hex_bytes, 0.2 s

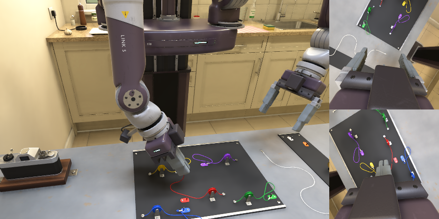R 47 388 368, 50 87 -6, -13 0 -99, 2. L 320 317 490, -41 88 -23, -49 0 87, 94. Base. Camera 454, 0 52 86, 100 -1 0

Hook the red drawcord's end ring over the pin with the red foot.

85D90790080B81A801FFF7FE7F980380080080000F800800800
